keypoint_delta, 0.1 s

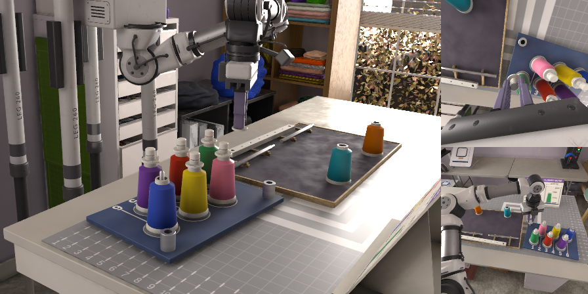R 50 281 998, 0 100 0, -19 0 -98, 17. Base. Camera 436, 1 32 95, 100 -4 0

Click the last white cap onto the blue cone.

R470489455496500482502500515
